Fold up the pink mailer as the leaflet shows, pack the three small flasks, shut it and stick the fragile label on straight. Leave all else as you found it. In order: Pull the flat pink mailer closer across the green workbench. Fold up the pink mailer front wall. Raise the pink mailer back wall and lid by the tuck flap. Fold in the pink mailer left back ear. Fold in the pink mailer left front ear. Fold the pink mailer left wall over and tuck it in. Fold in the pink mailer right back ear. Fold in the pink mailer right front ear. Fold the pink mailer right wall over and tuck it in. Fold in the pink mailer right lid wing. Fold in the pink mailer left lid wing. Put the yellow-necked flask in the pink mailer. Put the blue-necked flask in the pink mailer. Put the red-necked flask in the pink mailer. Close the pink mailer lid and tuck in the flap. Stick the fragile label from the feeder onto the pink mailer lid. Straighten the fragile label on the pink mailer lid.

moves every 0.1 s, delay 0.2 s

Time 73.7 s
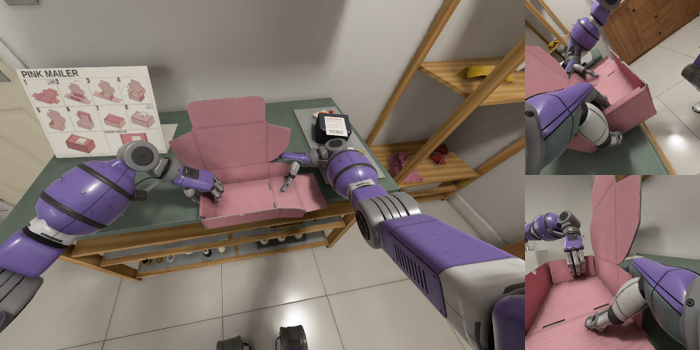C552 R509622342439566455422463551082t534503625i519601625m504597625r488594622e558580285 L457619320504600501401504484027t515473625i521432626m504431626r488433622e400573252 E491552

L497499500501500493500t501492499i500505499m500502499r500501499
L498499500501500495500t502481495i499511497m501503498r500503499
Lt503471490i499517495m501507496
Lt503471487i499518493m500508496r500504499
Lt503476489r500504499
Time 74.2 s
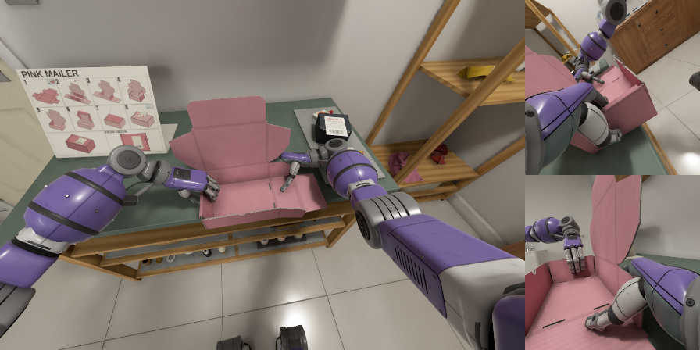C552 R509622342439566455422463551082t534503625i519601625m504597625r488594622e558580285 L456618320515599503402516485013t516464622i521436625m504435624r488435621e399574249 E491552

Lt503476490i500518494m500508498r500504499
L501500501t503477490
Lt502478490i499515495m501506499
Li499516494m500507498
L502501501499500501500t502476489i499517494r500502500
L503502501499500505500t502475488m500507497
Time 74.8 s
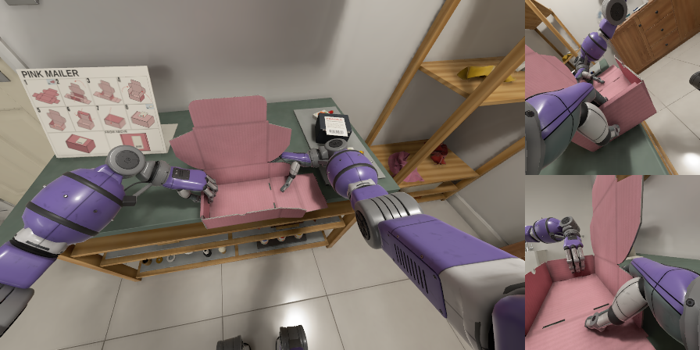C552 R509622343439566455422463551082t534502625i519601625m504597625r488594622e558580285 L455618320515599503402515485004t516460621i521441624m504440623r487439620e399574249 E491552

L504503501498500508500
L504503501498500510500
L504504501498500510500
L503506501498500510500
L503507501498501509500
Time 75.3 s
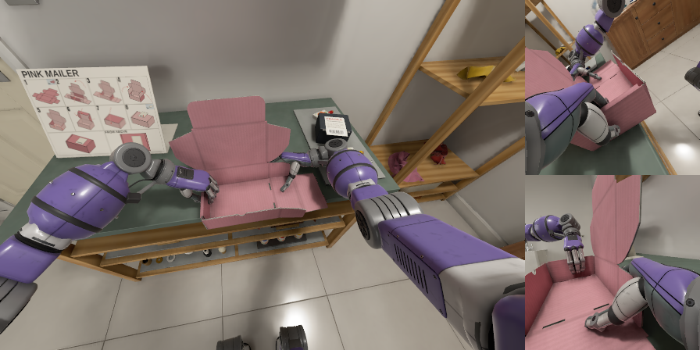C552 R509622343439566455422463551082t534502625i519601625m504597625r488594622e558580285 L456618320504600501401504484004t516461622i521442625m504442623r487440620e400573253 E491552

L503508501499501509500t503473487r501502500
L502508501499500507500
hold
hold
Lr500502499
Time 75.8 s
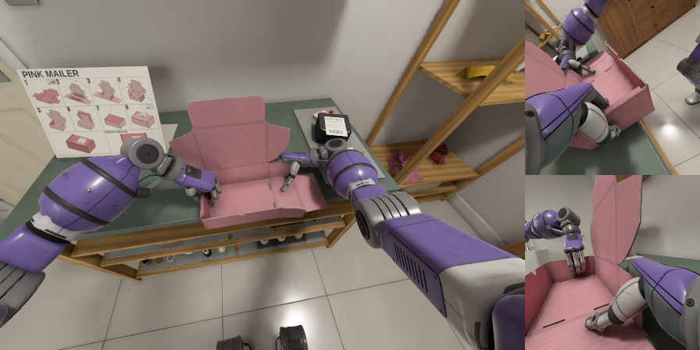C552 R509622343439566455422463551082t534503625i519601625m504597625r488594622e558580285 L456619320491600499402491484004t517461622i521443624m504442623r488442621e401572256 E491552

L501510500499500502500
L501511500499500503500
L501512500499500503500
L501514500499500503500
L501515500499500503500
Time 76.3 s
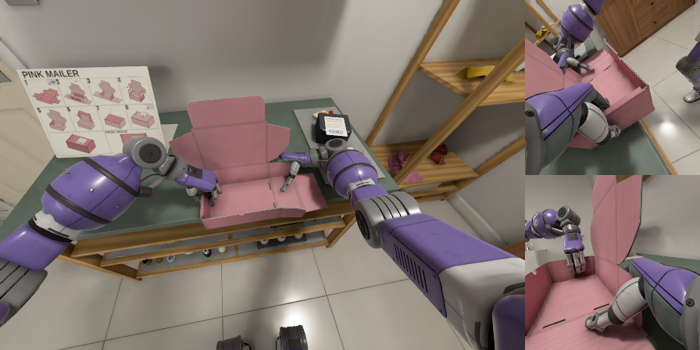C552 R509622343439566456422463551082t534503625i519601625m504597625r488594622e558580285 L456619320489599499402488484004t517462622i521443624m504443622r488442620e402571257 E491552

L501514500498500503500
L500513500
L500512500499500502500
hold
hold
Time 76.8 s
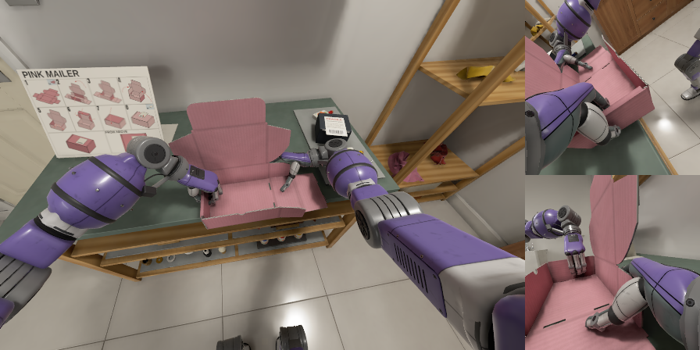C552 R509622343439566455422463551081t533503625i519601625m504597625r488594622e558580285 L456620320486599498402485484004t517462623i521444624m504443622r488443620e402572258 E491552

L499508500499500498500t502477490i499512495m500504499
L499504500500500495500t501491497i500505498m500502500
L499502500t500501500i500499500m500499500r500499500
L500498500500500498500e496497499
L499486501500499498500r500499500
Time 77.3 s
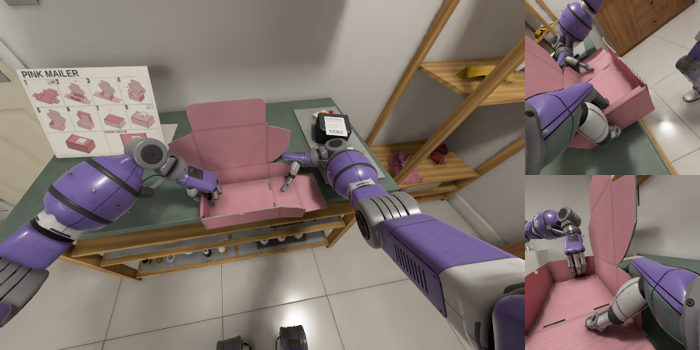C552 R509622342439566455422463551081t534503625i520601625m504597625r488594622e558580285 L456620320490599499402490484006t517463623i521443624m504442623r488442620e402572256 E491552

L499471503501496495500t500501500i500499500m500499500r500498500
L501460503502490495500t500504500i500497500m500496500r500495500
L505456501503484495500t499513501i500488500m500488501r500493500
L514460500504476497500t499518501i500483501m500482502r500484501
L524469501503470497500t499520501i500481501m500480502r500480501
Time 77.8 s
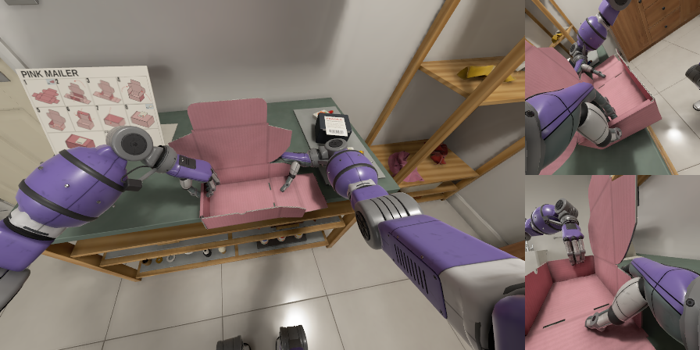C552 R509622342439566455422463551081t534503625i520601625m504597625r488594622e558580285 L457605320496600501404497472018t516469623i521437624m504436623r488437620e397568255 E491552

L536489503500468497500t500519500i500482500m500481501r500484502
L541506505498470497500t500518500i500482500m500482501r500483501
L532519505498479498500t500518500i500483500m500482500r500484500
L518524503499489499500t500517499i500484499m500483500r500483499
L507528501499496500500t500512499i500489499r499485499
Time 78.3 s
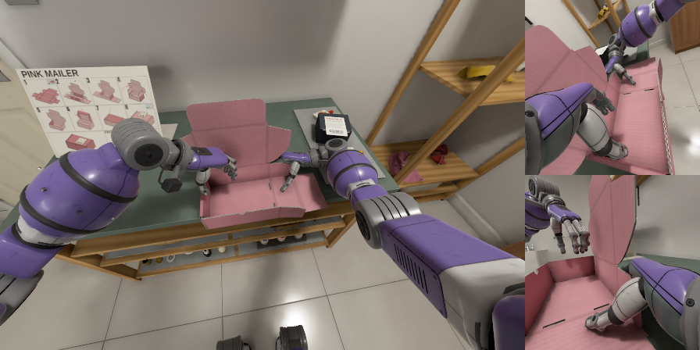C552 R509622342439566455422463551081t534503625i520601625m504597625r488594622e558580285 L473600322500600501429500430080t515500625i521406626m504404626r488408622e403573256 E491552

L502528501500499500500i500494499
L501528500r500496500
L500527500
L500527501
R501506499503500500500t487491500i501499501m500501500 L500528501
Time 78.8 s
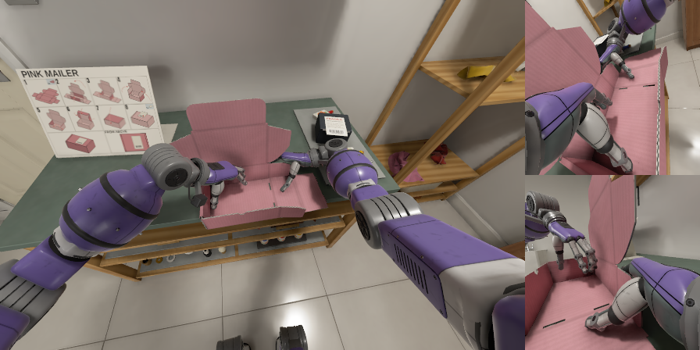C552 R509622342439566455422463551081t534503625i520601625m504597625r488594622e558580285 L475614322500600500432500427096t515512623i521396625m504394625r488393622e406578253 E491552

R508498504506498499500t487490500i501500501m500503500r500503500 L500527501
R516490509512495496500t486487499i501503500m500506500r500507500 L500525500
R523487515520490493500t488486498i501504499m500507500r500508500 L500516500
R525491517525486490500t490490497i500504499m500506500r500507500
R526494520528484488500t490493497r500506500
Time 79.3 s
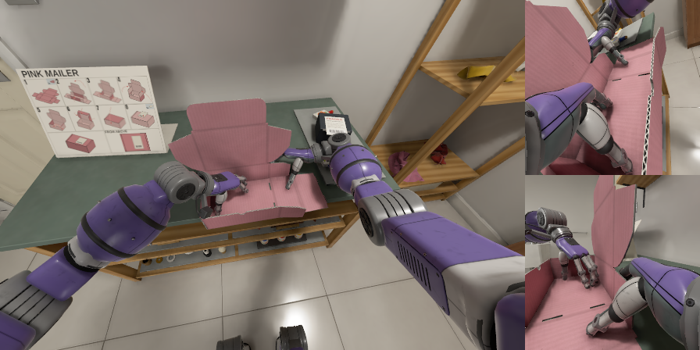C552 R514619346447575461417461540096t525493625i521603625m504603626r488600622e561577287 L475624323501600503432503427096t515513623i521397625m504395624r488393622e407581250 E491552

R526495519529484487500t491496499
R526495517529485487500t493498499
R525495513526486488500t499501501r500501500 Lm500498501
R520497494516491492500 Lm500497502
R514498474 Lt500498501
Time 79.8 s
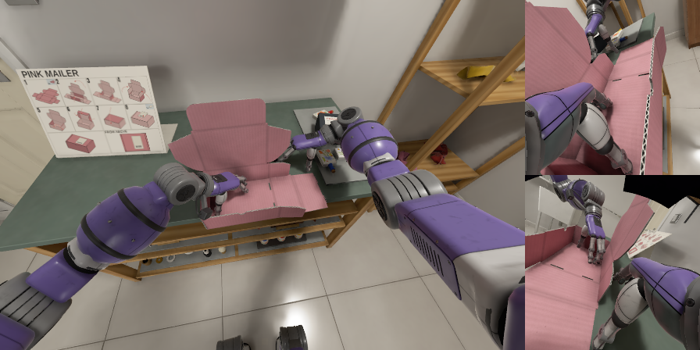C552 R528616355473596494404473498096t513486622i521604625m504607626r488607622e566571291 L475624323501600503432503427096t515513623i521397625m504395624r488393622e407582250 E491552

R504499462501499499500
R495499462500500500500
R482500466 Lm500496501
R473500472i502503499
R464500482 Lt500498501
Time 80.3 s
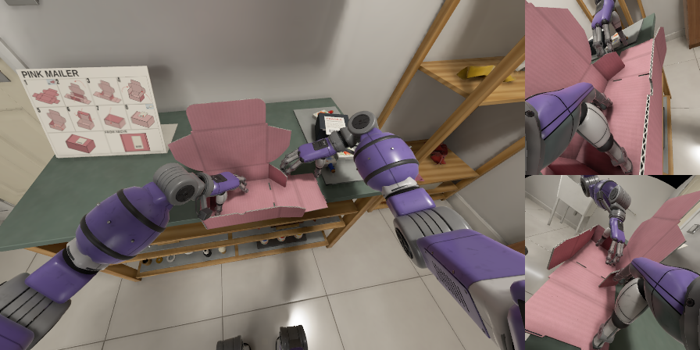C552 R529615339477597499403477494096t514487623i520604625m504607626r488607622e576583274 L475623323502600503432504427096t515513623i521397625m504395625r488393622e407582250 E491552

R462501492 Lm500495501
R464501504i500501499
R468501512
R480501511 Lm500495500
Rr499502499 L499513499496500502500
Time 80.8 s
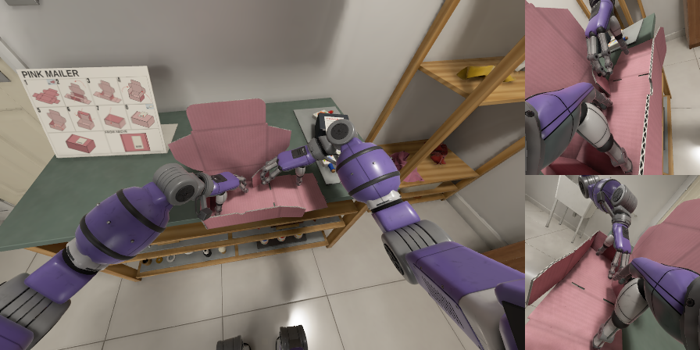C552 R511615336476597498403476494096t514487623i521603625m504607626r488606622e569586274 L475623323502600503432504427096t515512623i521397625m504395626r488393622e407582250 E491552

Lm499495500
R500501502r498502499 Lm499494500
R502501501r498502499
R516501496
R533501490r498502500
R550501488r499501500
